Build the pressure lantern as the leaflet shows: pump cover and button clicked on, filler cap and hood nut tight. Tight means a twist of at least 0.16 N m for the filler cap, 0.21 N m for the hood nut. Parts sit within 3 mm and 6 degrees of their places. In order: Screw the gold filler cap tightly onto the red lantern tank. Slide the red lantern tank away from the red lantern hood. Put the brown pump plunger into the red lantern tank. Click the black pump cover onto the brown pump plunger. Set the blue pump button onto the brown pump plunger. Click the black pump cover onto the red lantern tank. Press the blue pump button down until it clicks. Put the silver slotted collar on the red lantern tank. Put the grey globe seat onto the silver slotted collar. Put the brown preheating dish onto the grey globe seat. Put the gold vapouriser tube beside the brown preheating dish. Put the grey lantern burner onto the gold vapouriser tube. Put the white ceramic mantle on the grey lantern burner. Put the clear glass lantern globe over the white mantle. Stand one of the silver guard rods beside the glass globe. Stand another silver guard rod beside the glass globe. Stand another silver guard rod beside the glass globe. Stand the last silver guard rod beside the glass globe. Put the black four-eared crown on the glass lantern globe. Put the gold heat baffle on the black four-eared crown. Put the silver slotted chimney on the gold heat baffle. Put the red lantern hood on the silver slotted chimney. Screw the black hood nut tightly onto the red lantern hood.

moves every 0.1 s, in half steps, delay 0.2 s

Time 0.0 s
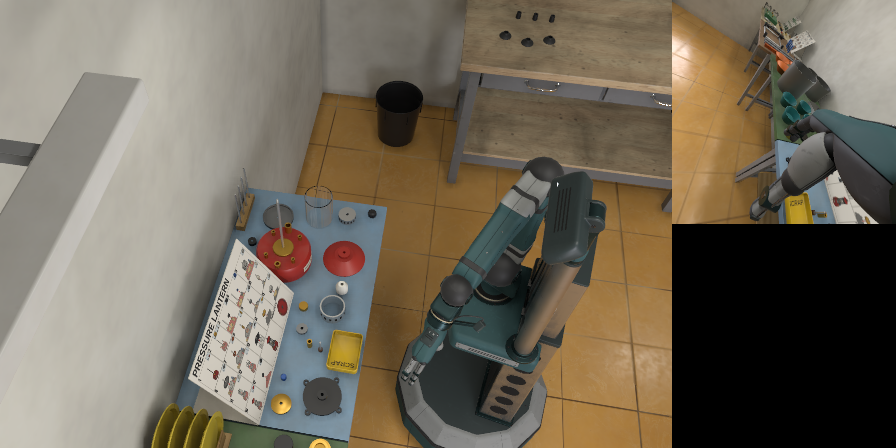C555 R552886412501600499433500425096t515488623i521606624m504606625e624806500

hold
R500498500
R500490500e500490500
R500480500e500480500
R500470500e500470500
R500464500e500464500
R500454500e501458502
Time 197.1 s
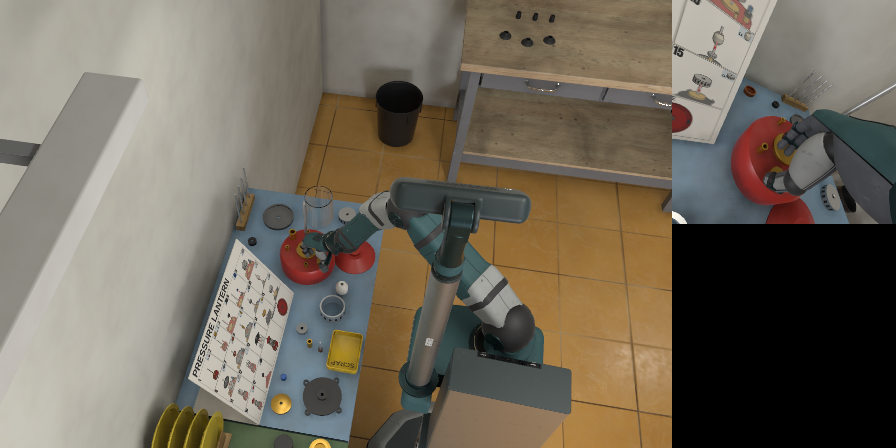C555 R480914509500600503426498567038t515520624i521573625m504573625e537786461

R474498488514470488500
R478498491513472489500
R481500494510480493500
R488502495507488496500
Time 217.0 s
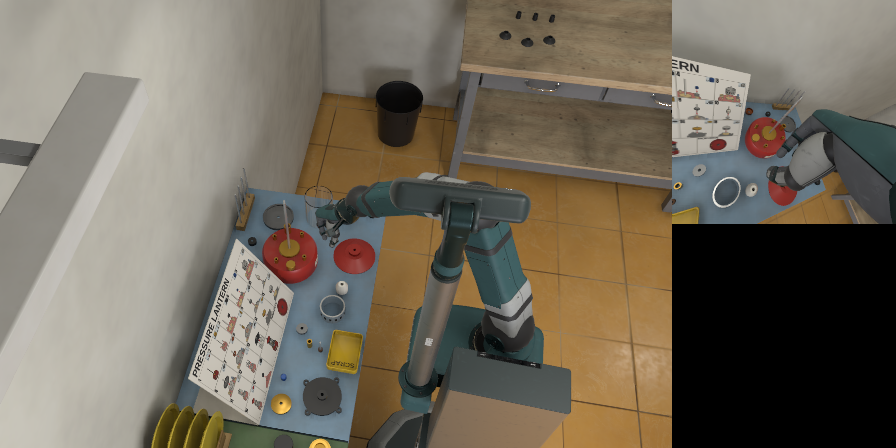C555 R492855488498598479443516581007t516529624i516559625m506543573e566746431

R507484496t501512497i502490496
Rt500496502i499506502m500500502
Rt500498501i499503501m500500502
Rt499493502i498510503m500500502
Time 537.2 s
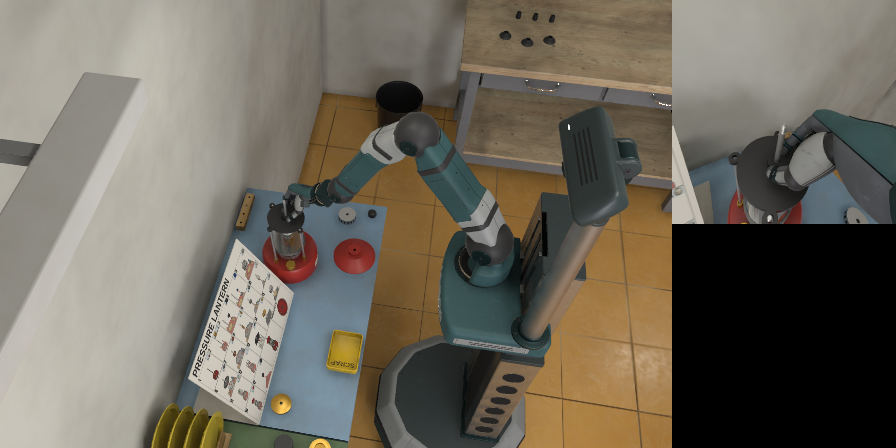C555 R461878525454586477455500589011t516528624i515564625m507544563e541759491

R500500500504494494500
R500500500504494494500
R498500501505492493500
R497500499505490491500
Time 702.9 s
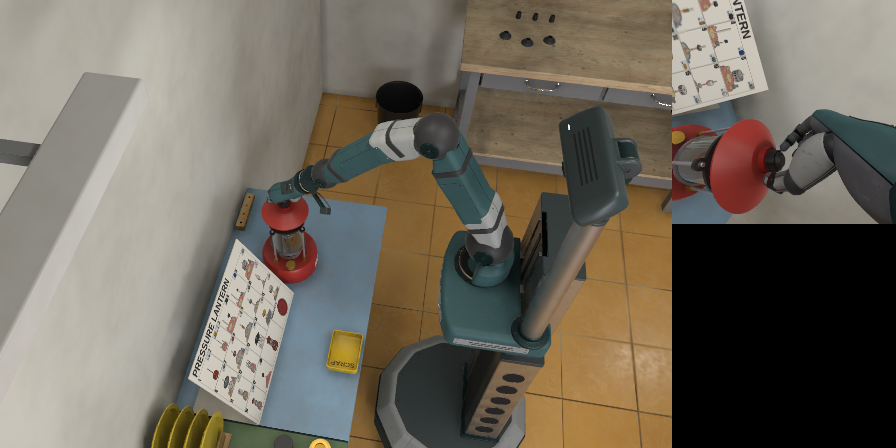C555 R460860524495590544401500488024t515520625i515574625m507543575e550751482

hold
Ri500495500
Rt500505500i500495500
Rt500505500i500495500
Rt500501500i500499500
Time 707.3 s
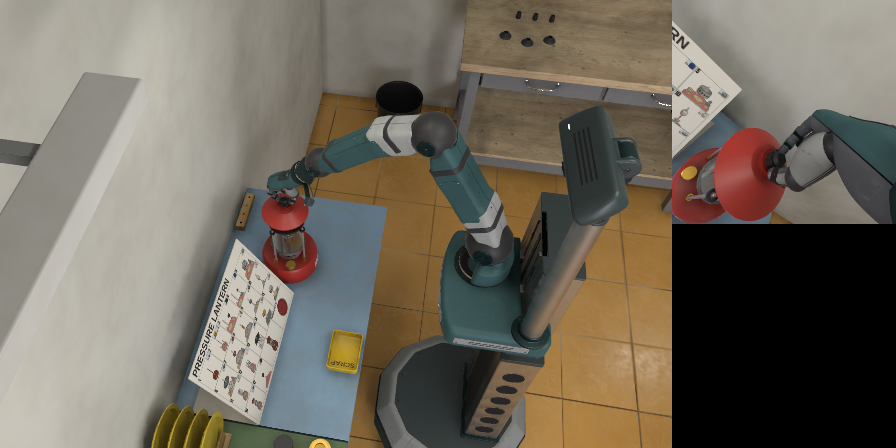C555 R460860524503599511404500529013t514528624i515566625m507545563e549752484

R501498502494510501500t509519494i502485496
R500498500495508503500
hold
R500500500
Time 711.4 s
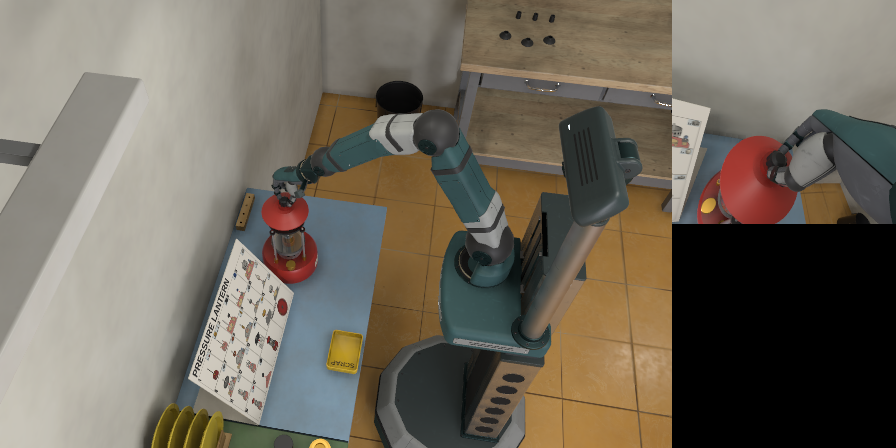C555 R461860525489598487424500565012t515528624i515566625m507545563e550752485

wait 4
R501500502498502501500
R501500502496504502500
R502500504496508504500
R502500504494510505500
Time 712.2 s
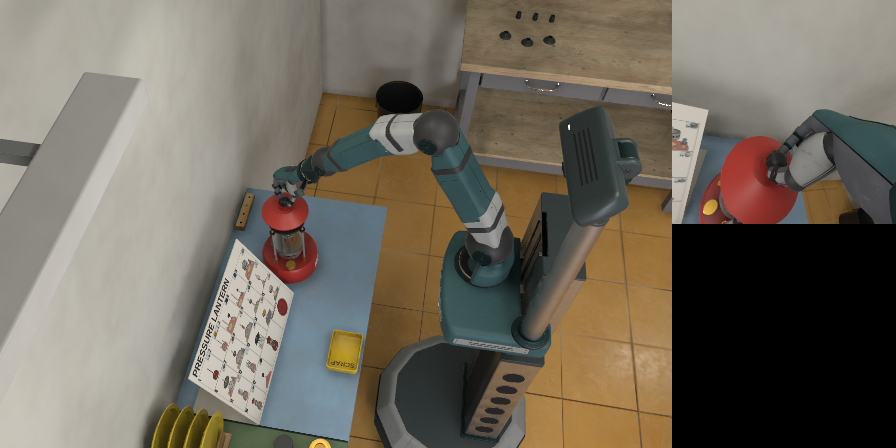C555 R461860525488598486425500566012t515528624i515565625m507545563e550752485

R502500504493512508500
R502500504493514508500
R504500503493514508500
R502500504494512505500
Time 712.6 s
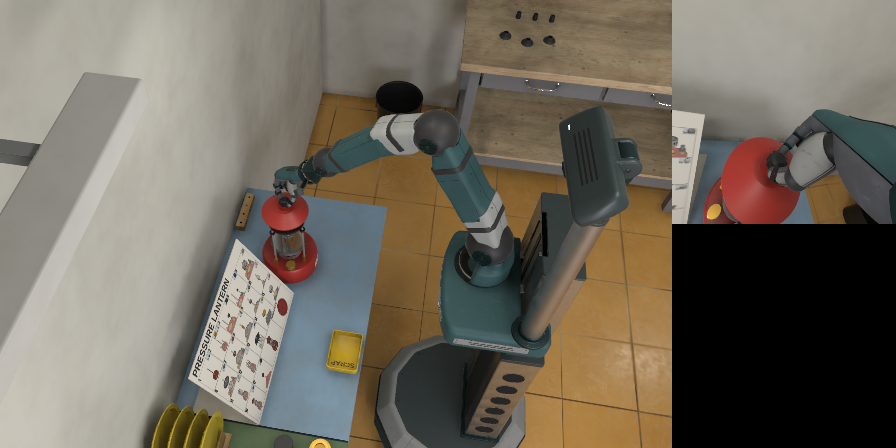C555 R461860525483597483429500571012t514528624i515565625m507545563e551751485

R502500504496508504500
R502500504497506504500
Rt508517495
hold
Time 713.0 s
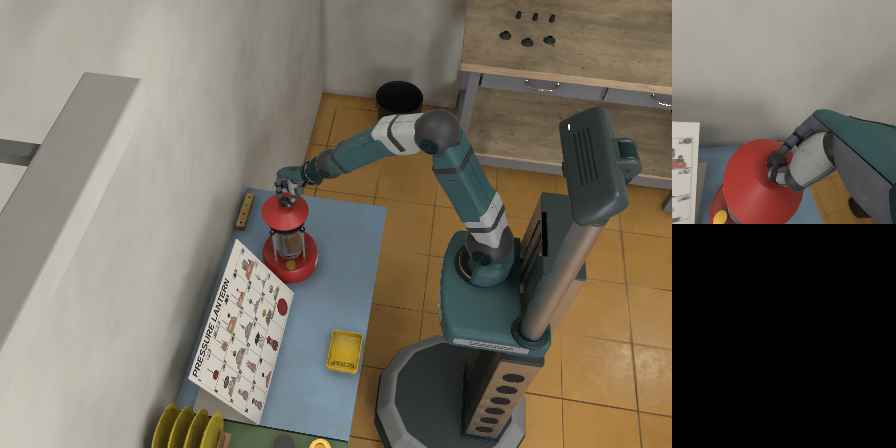C555 R461860525477595481435500576012t514528624i515565625m507545563e551751485

hold
hold
hold
hold
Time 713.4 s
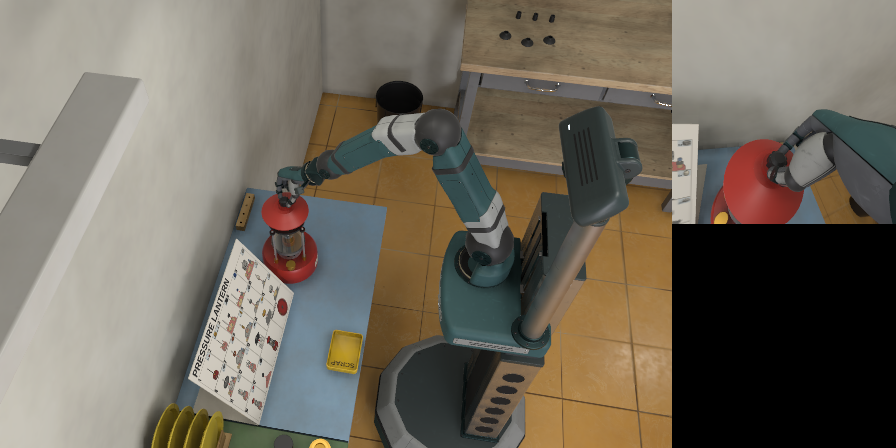C555 R461860525476595481436500577012t515528624i515565625m507545563e551751485

Rt507516496i502488497
Rt506505500i501501501m499495508
Rt502484503i499520503m498504537
Rt500467501i502531501m497538559
Rt498463498i504529499m496557552
Rt499474496i505521496m497553525
Rt500487497i504513497m501528505
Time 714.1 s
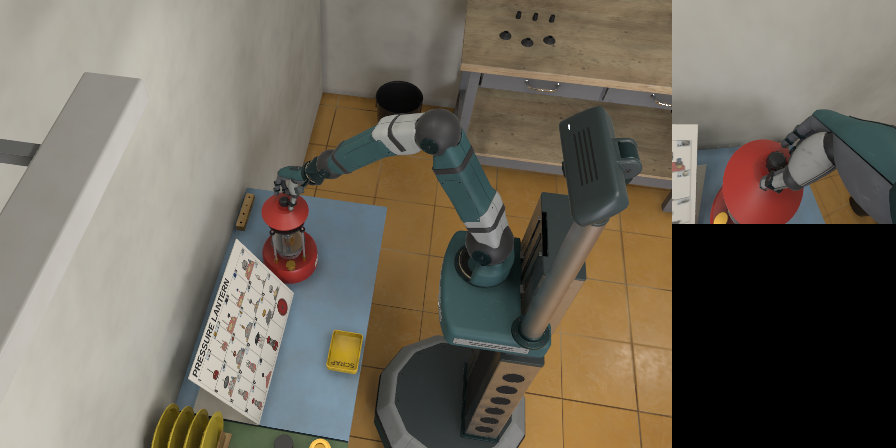C555 R461860525476595481436500577051t516507627i516589628m504558612e551751485

Rm502516499
hold
hold
Rm500502500
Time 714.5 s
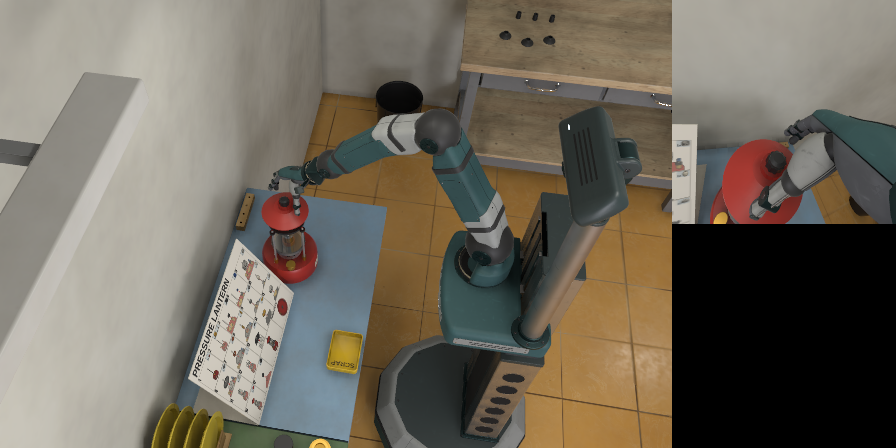C555 R461860525476595481436500577096t516488623i521606624m504602625e551751485

Rt500511501i500488501m500487500
R500500500503496496500m500487500
R499500498505490493500t499514501i500486501m500488500
R496500497510482488500t499512500i500488500m500488500
R495500498513478487500t500512500i500488500m500488500
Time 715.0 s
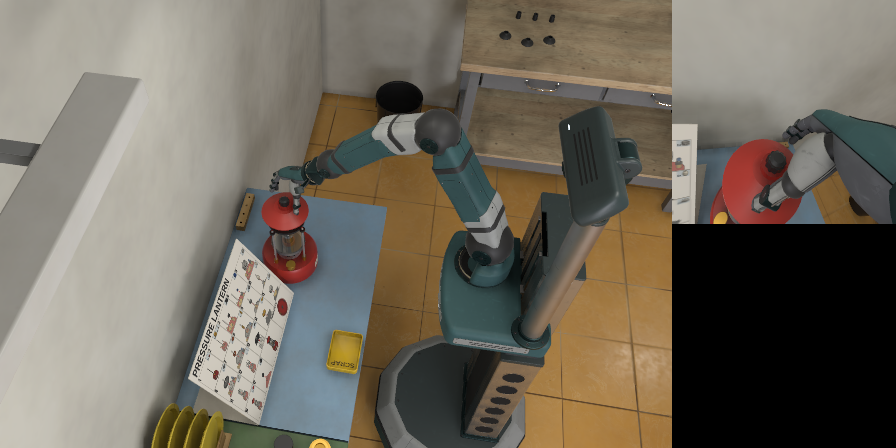C555 R461860525477595481435500576085t516496624i521596625m504596625e551751485

R496500496515472486500t500512500i500489500m500488500
R496498496518470487500t500511500i500490500m500489500
R496498496518468487500t500502500i500498500m500499500
R496500496518470487500t501509499i500493499m500497499
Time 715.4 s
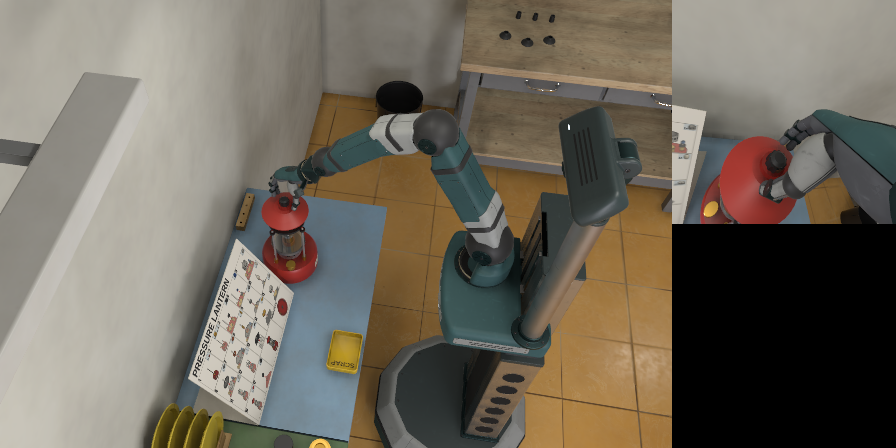C555 R461861525488598486425500566057t515510625i521582625m505582625e550752485

R496500496519470488500t500503500i501498500m500498500
R499502494520468490500t500500499i500499500m500499500
R499500494521468492500t500508499i500494499m500496500
R499500494519470493500t499500500i500499500m500499500
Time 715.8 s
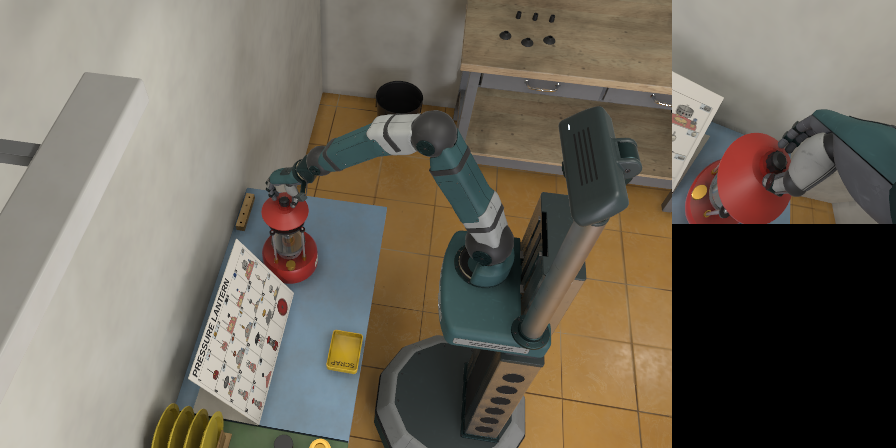C555 R460861524499600498412500547042t516519624i521575625m505577625e549752485

R497500495517474494500t500500501i500501500
R498502496513480496500
R499500498510486497500t500498500
R501500497505492497500
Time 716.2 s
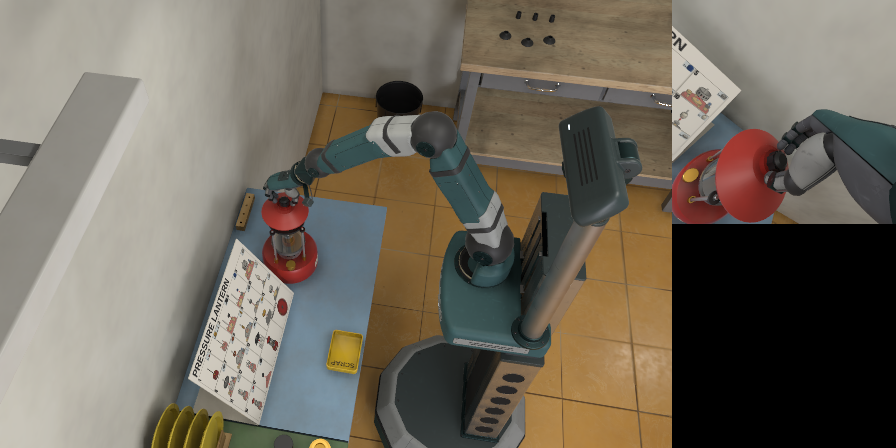C555 R460861524503599512404500528039t515520624i521574625m505575625e549752484

R500500500502496499500
R500500500
hold
hold
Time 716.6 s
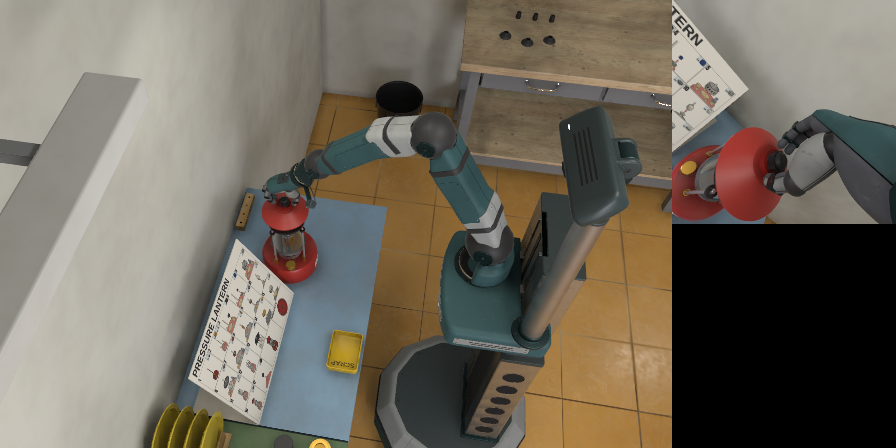C555 R460861524504598517402500521042t515518624i521575625m505575625e549752484

hold
hold
R499500498
hold
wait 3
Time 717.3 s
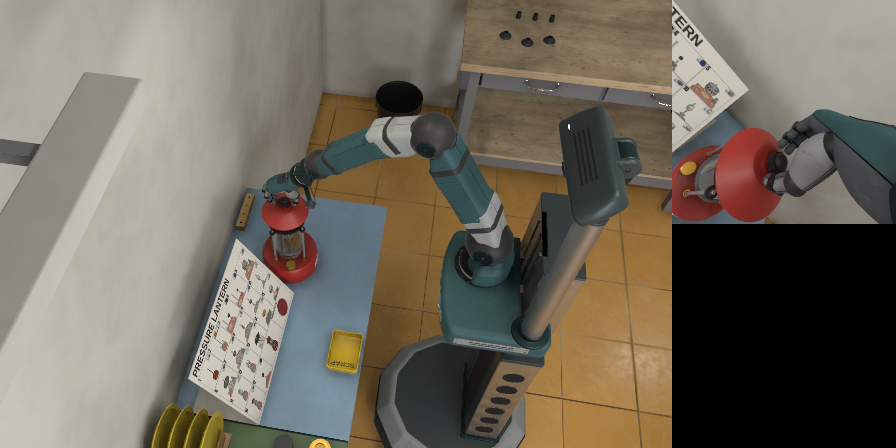C555 R460861524504598517402500521042t515518624i521575625m505575625e549752484

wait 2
Rt500505500i500496500m500496500
hold
Rt500505500i500496500m500496500
Rt500504500i500496500m500496500
Rt500504500i500496500m500496500
Ri500496500m499496500
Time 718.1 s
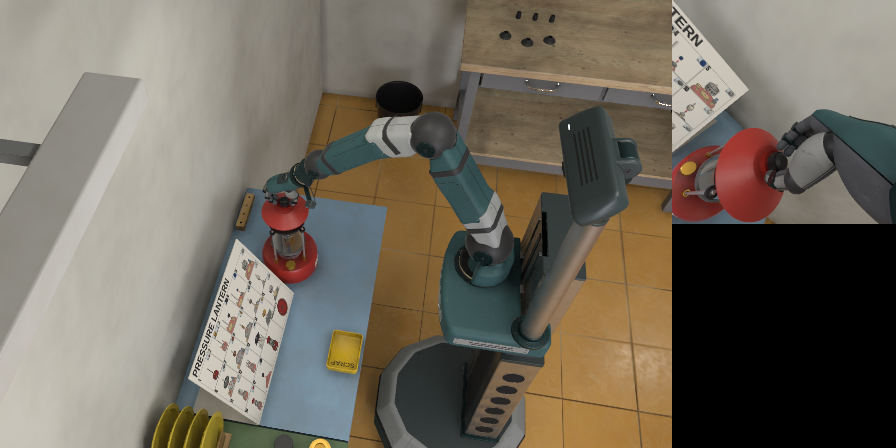C555 R460861524504598517402500521033t515523624i521571625m505571625e549752484

Rt500504500i500496500m499496500
Rt500499500i500496500m500496500
Ri500496500m500495500
Ri500501500m500495500
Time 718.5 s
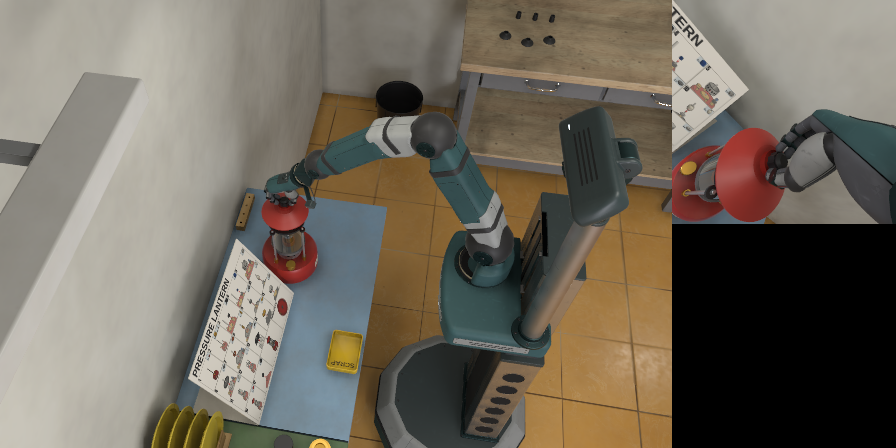C555 R460861524504598517402500521026t515526624i521566625m504566625e549752484

Rt501509498i500496499m500499499
R502500499498502501500t501516496i500492497m500498498
R503500501496504502500t501512497i500494498
R501500502494508501500t501512497i500493498m500496498
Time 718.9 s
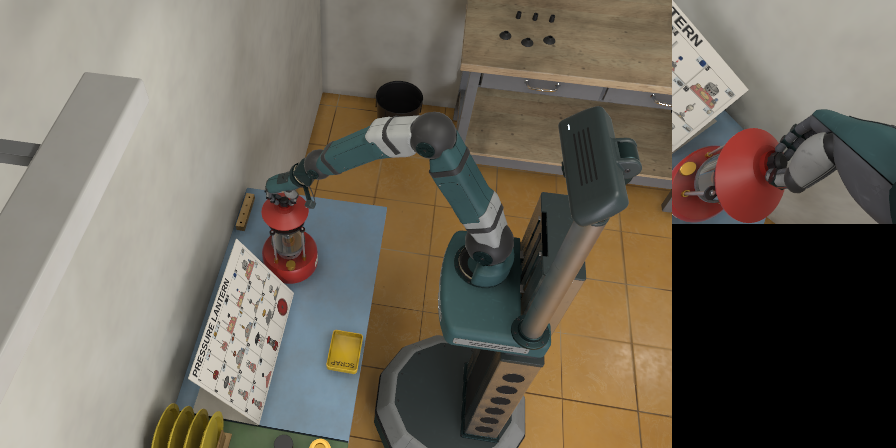C555 R460861524504598517402500521024t515526624i521565625m504564625e549752484

R499498503492510502500t502514497i499491498m501495499
R499498503492512502500t502515496i499490497m501495498
R499498503492512502500
R499500503493512504500t503518495i500490497m500494498
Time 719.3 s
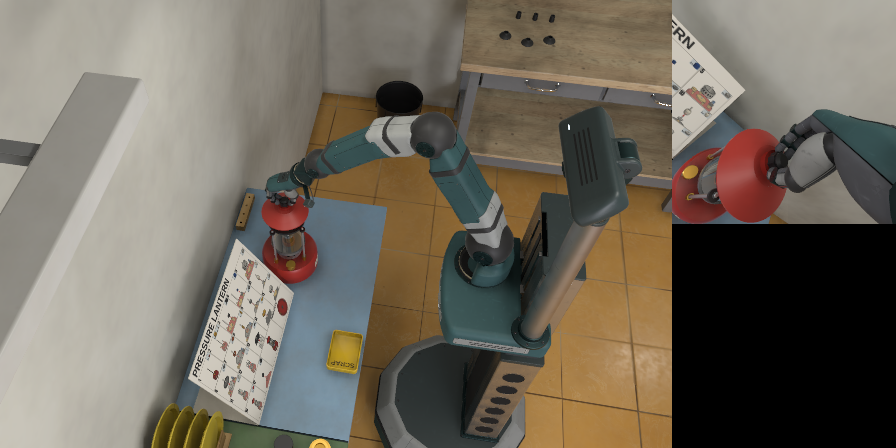C555 R460861524504599512404500527022t514527624i521564625m504564625e549752484

R501498502495510503500t504520494i500488496m500493498
R501498502496506502500t504523493i499487496
R499500503498504501500t505522493
Rt505523493m500492498
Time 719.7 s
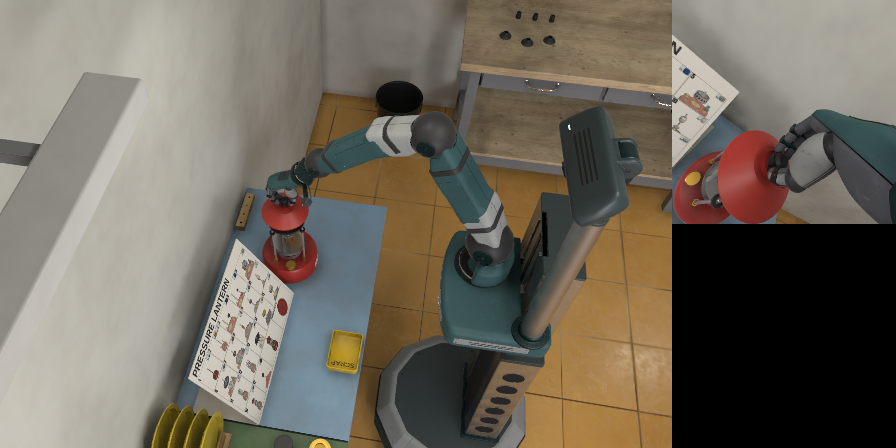C555 R460861524503600507406500534022t514527624i522564625m504564625e549752484

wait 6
R501500502498502501500t506524493m500493497
R501500502497504499500
R501500502496506500500
R499500503495508503500
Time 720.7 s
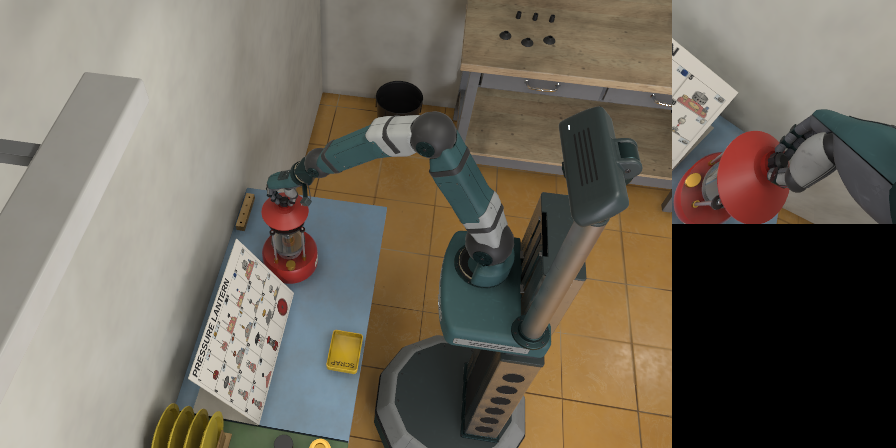C555 R460861524502600507406500535021t513527624i521563625m504564625e549752484

R500498504493510504500
R500500504493512504500
R500500504493512504500
R502498504495510503500
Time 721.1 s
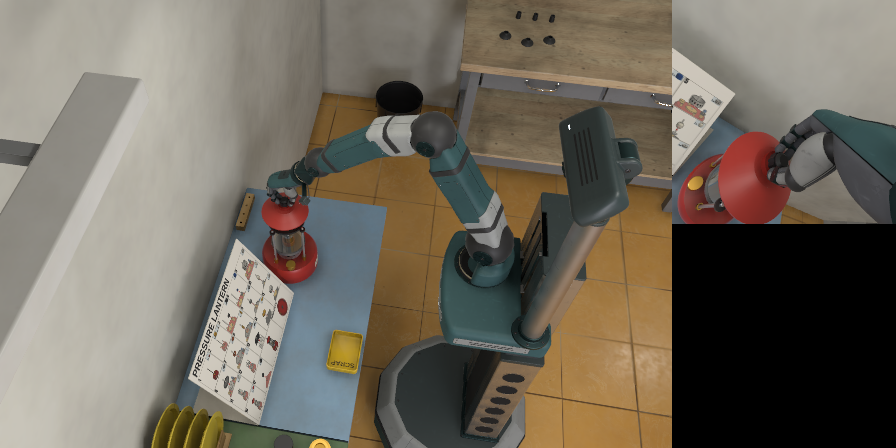C555 R460861524501600503408500539021t514527624i521563625m504564625e549752484

R502500504496508502500t507523492
hold
R502500504498502501500
hold
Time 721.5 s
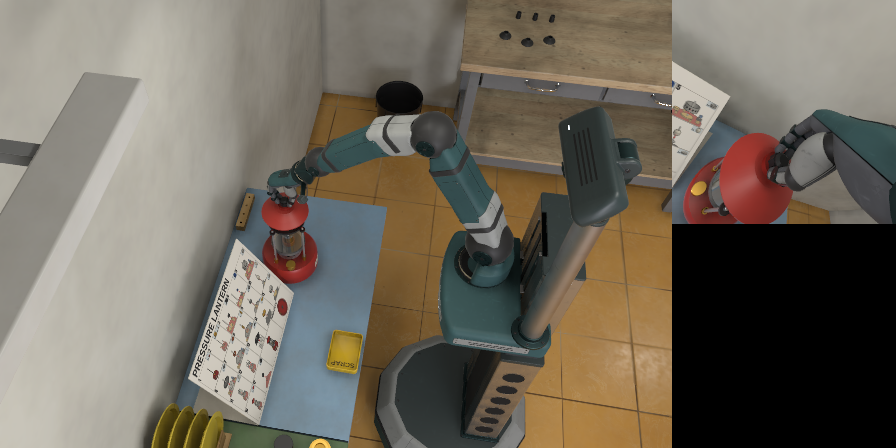C555 R460861523500600499411500545021t514528624i521563625m504564625e549752484

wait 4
R502498504498502501500
R502498504498504501500
R500500504496506502500
R502500504495508503500
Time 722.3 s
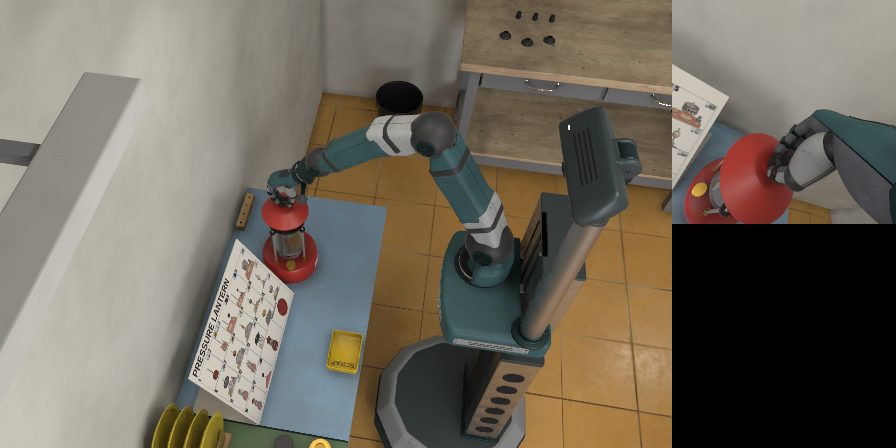C555 R460861523499600498411500546020t516529624i521563625m504564625e549752484

R503498505493512504500
R503500505493512504500
R503500505493512504500
R503498505495510503500
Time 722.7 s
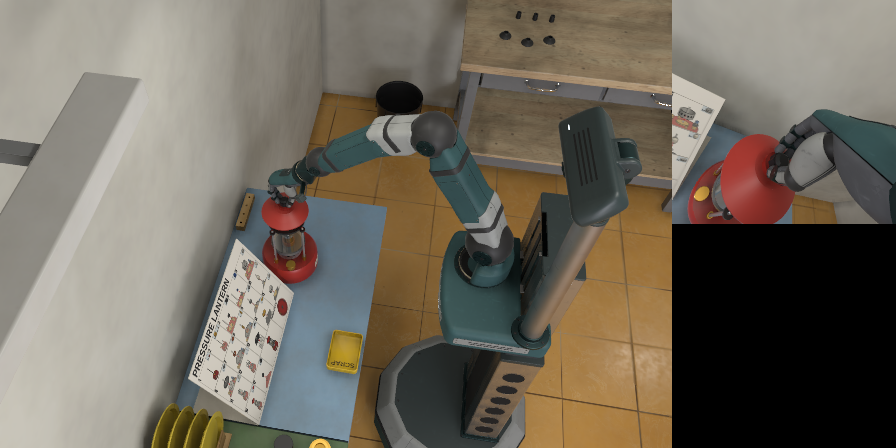C555 R460861524497600495414500551020t516529624i521562625m504564625e549752485

R503498505496508502500
R502500504496506502500
hold
hold
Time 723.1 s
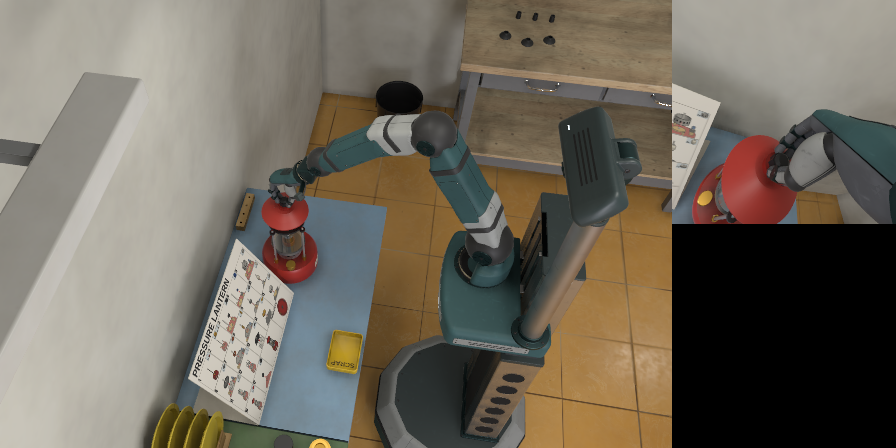C555 R460861524495600492417500556020t515529624i521562625m504564625e549752485

hold
R502498504
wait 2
R502500504498502501500
R503500505499504503500
R503498505496508504500
R503498505494512505500t504522493i499487496
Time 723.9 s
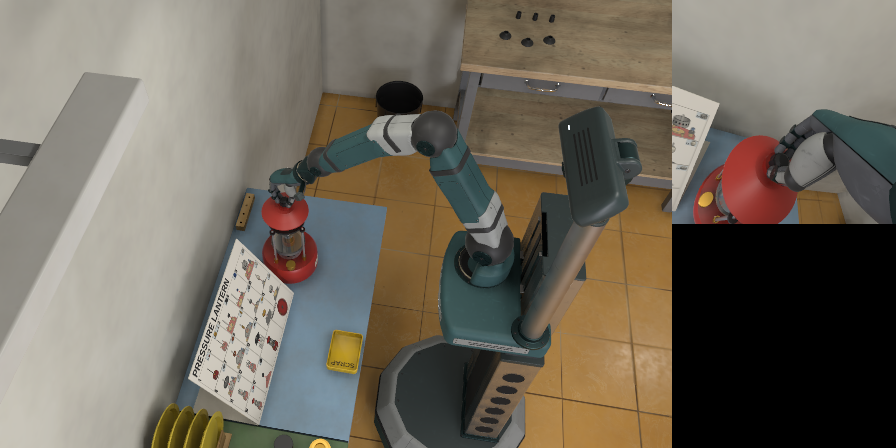C555 R460861524494599491418500557020t515529624i521562625m504564625e549752485

R503498505492514506500
R503498505492514506500
R503500505493510504500
R503500505496508502500
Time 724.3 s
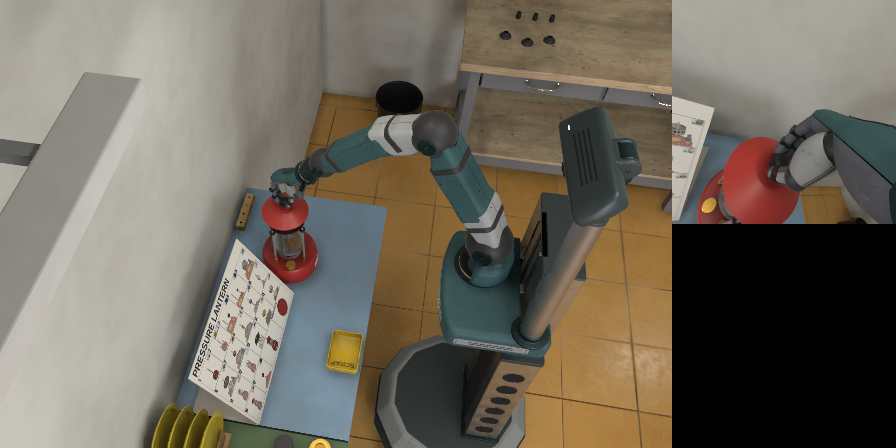C555 R460861524489599488422500563020t514529624i521562625m504564625e550752485

R504500504498504501500
hold
hold
hold
hold
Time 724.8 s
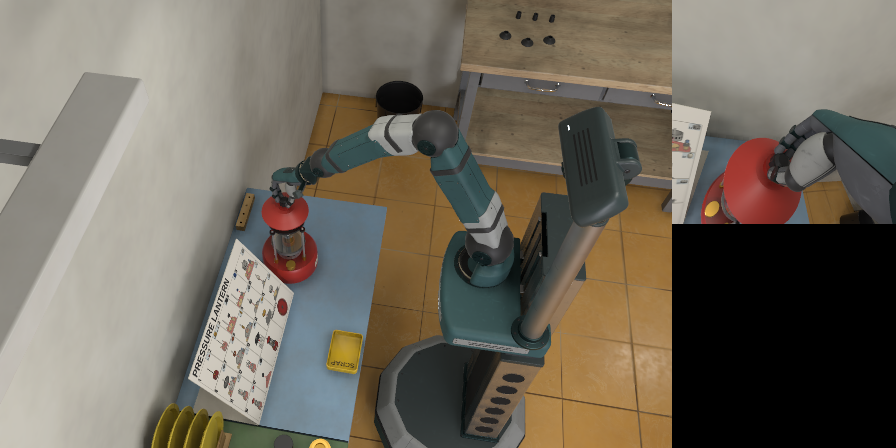C555 R460861524488598486425500566020t514528624i521562625m504564625e550752485

hold
R502498504t503512497i500494498m500496499
Rt499500500i500499500m500499500
R504496503t500498500i500502500m500502500
R504496503t500496500i499504500m500504500
R504496503t501491500i499512500m500511500
R501496502t501490499i500514499
Rt501494500i500510500m500506501
Rt501499500i500503500
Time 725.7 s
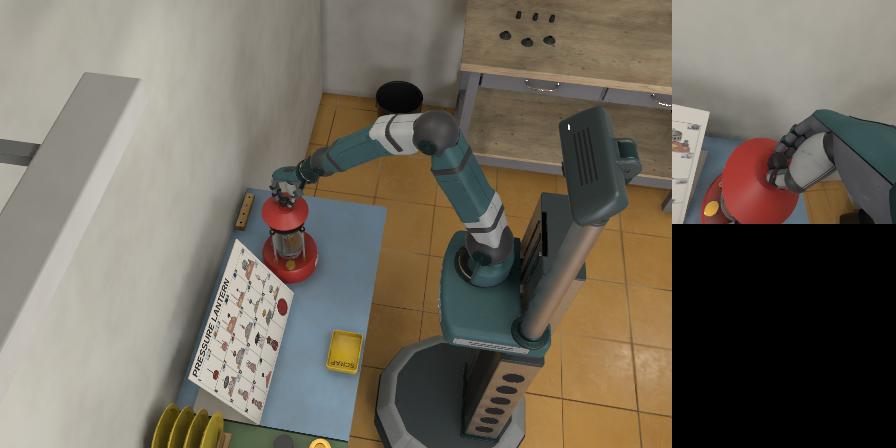C555 R460860524487598486425500566030t514523624i521567625m504569625e550752485

hold
hold
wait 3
R500500500502498499500
R500500500504494498500
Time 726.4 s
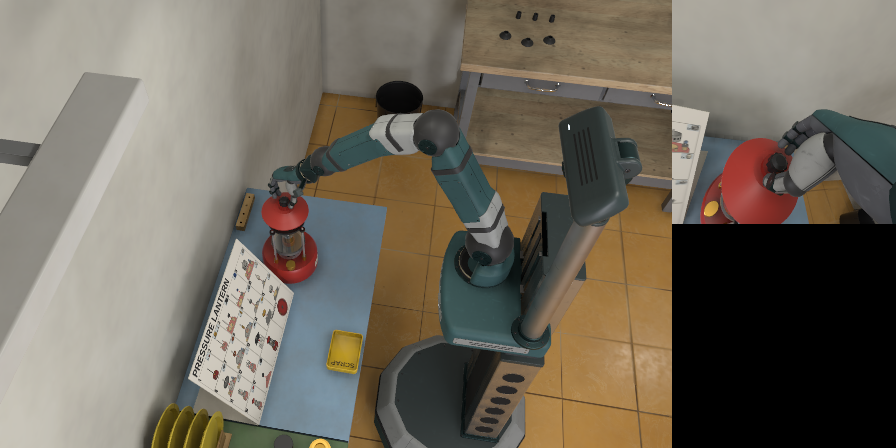C555 R460860524488598486425500566042t515518624i521576625m503575626e550752485

R499500498506488495500
R499500498509482491500
R498502496513478489500
R496502497515474490500
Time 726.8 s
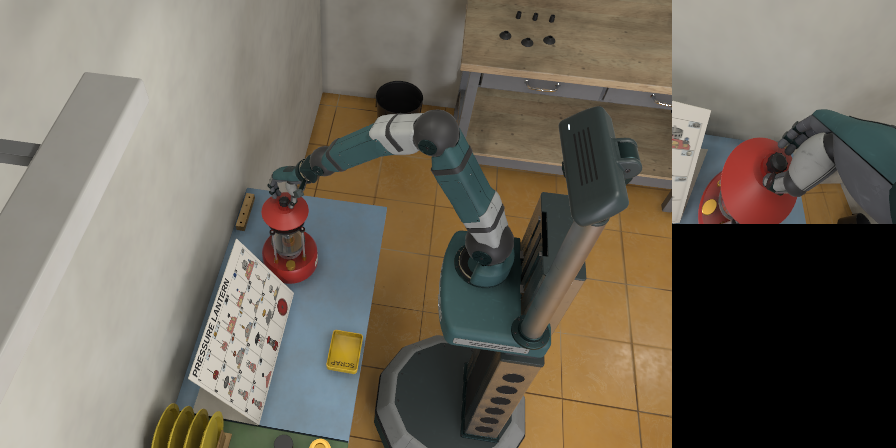C555 R460860524490599488422500563042t515518624i521576625m503575626e550752485

R498502496518472491500
R498502496518472491500
R500502496518472491500
R500502496518472491500
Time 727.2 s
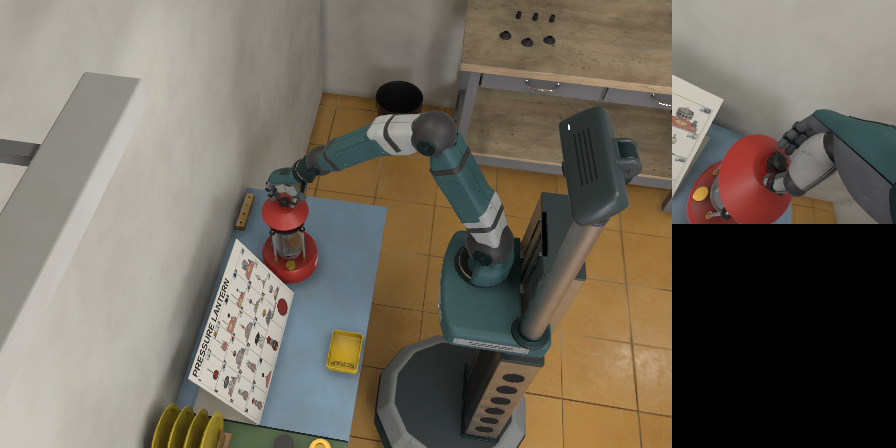C555 R460860524498600497412500548042t515518624i521576625m503575626e549752484

R498502496517474494500
R498502496513480496500
R500502496510486497500
R501500497506490499500
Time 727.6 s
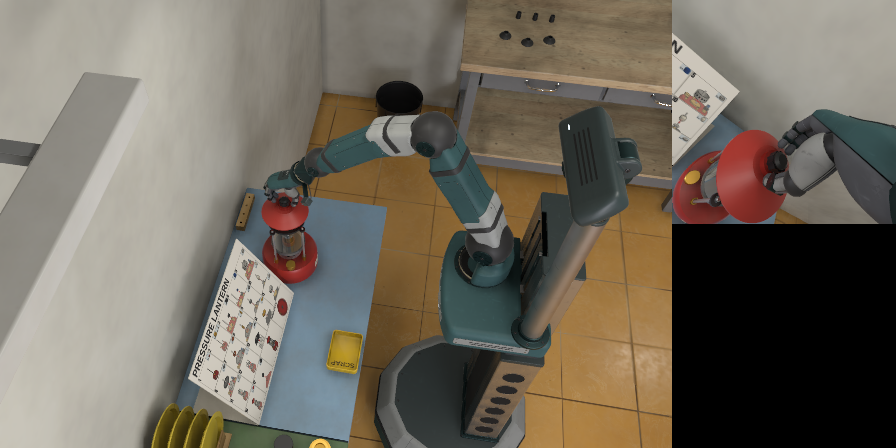C555 R460861524503599510405500530042t515518624i521576625m503575626e549752484

hold
hold
hold
hold
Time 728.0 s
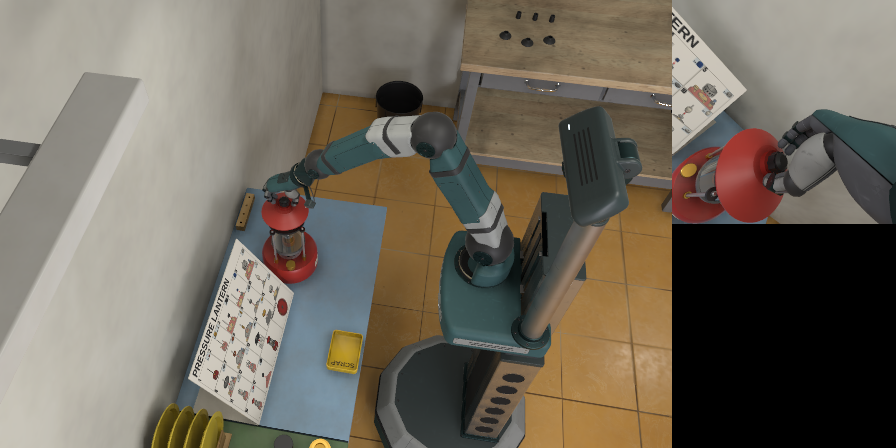C555 R460861524503599516403500523042t515518624i521576625m503575626e549752484

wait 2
Rt500505500i500495500m501494499
hold
Rt500505500i500495500m500494500
Rt500504500i500495500m500495500
Rt500504500i500495500m500496500
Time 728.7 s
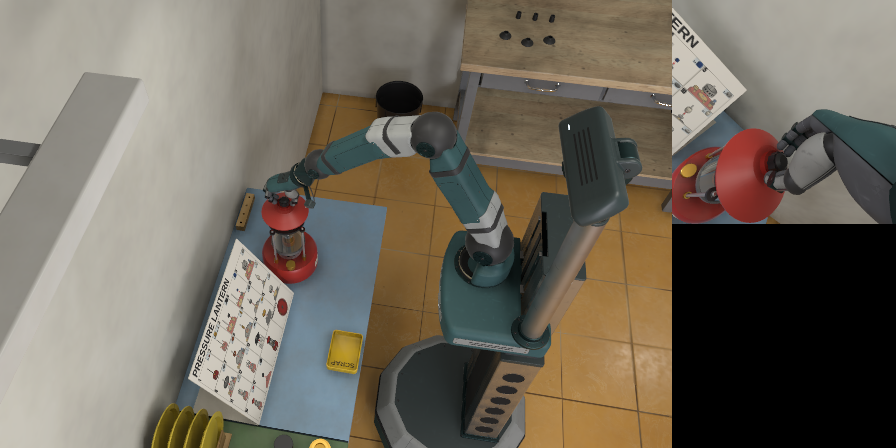C555 R460861524503599515403500523034t515522624i521572625m504570625e549752484

Rt500504500i500495500m500495500
Rt500504500i500495500m500495500
Rt500499500i500495500m499500500
Rt500506499i500496499m500498499
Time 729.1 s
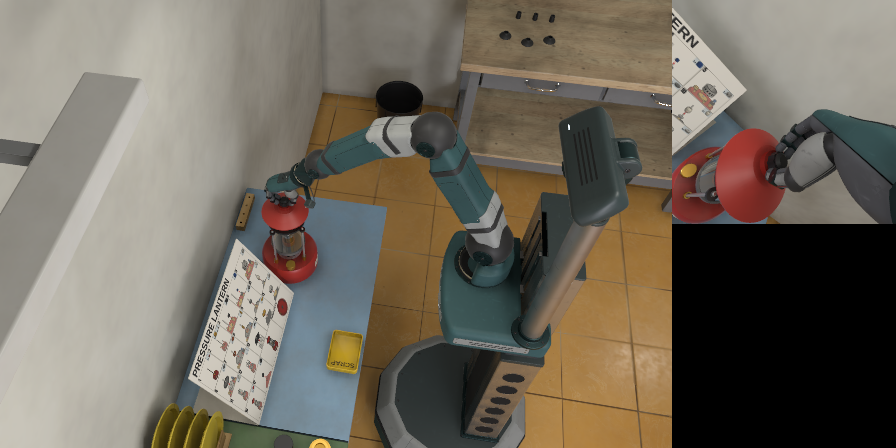C555 R460861524503599515403500523025t515526625i521566626m504565626e549752484

R500500500497502499500t501518494i500490496m500495497
R501500502496504500500t502523493i500487495m501493497
R501500502495508503500t502518495i500489497m501494498
R501498502495510503500t502520494i499487496m501493498
R499498503492512502500
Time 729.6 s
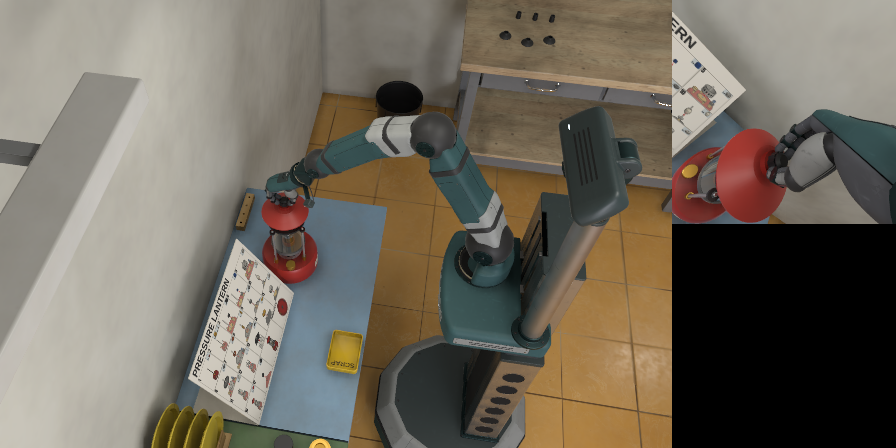C555 R460861524504599514403500525022t515528624i522564625m504564625e549752484

R499500503490512503500
R501498502492512502500t504523492i499486495
R501498502495510503500t505527490i499484494m500492496
R501500502496506502500t506529489i499482493m500490496
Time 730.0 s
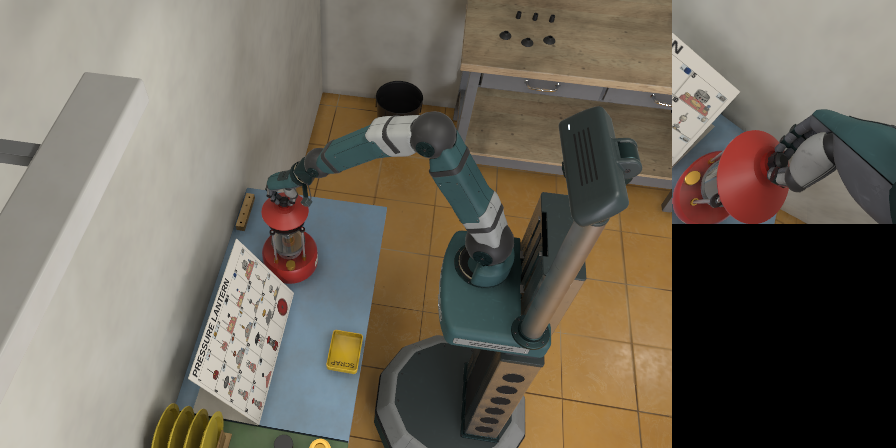C555 R460861524503600508406500533022t514528624i521564625m504564625e549752484

R501498502498504501500
hold
hold
hold
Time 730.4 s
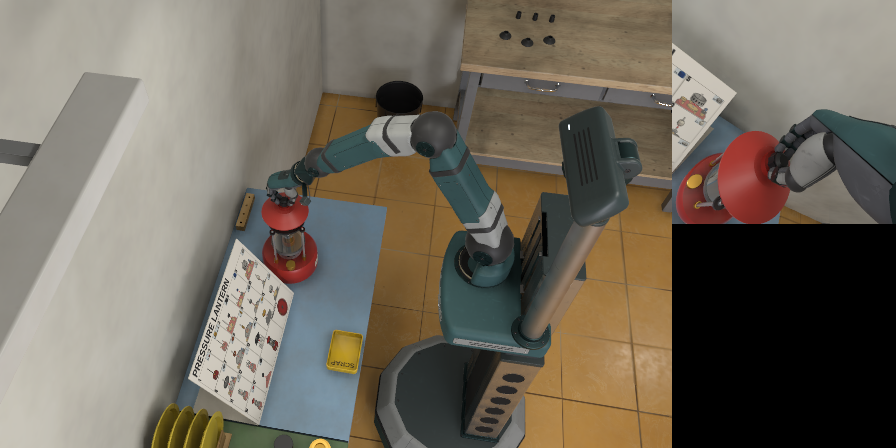C555 R460861524502600505407500537021t513528624i521564625m504564625e549752484

hold
hold
R499498503t508529489
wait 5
R501498502498502501500
R501498502498504501500
R499498503496506502500
R499498503495508503500
R500498504493512504500t509530488m500492497
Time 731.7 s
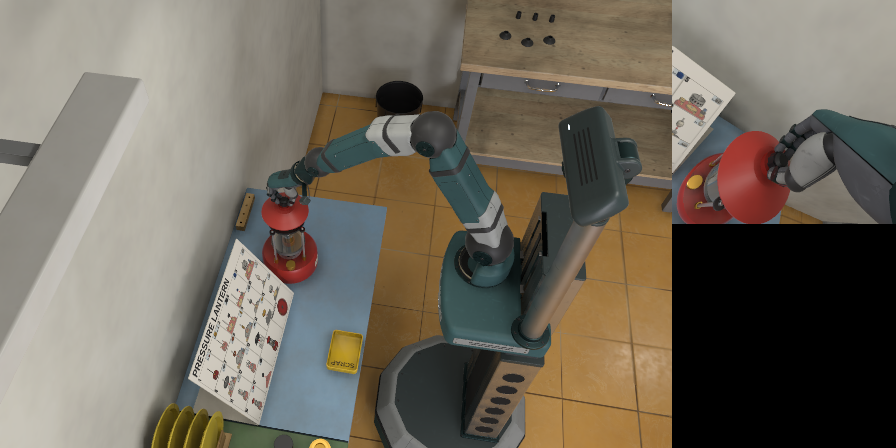C555 R460861524502600504407500538021t514528624i522564625m504564625e549752484

R500498504493512504500
R500496504493512504500
R500498504495510503500
R499498503495508503500
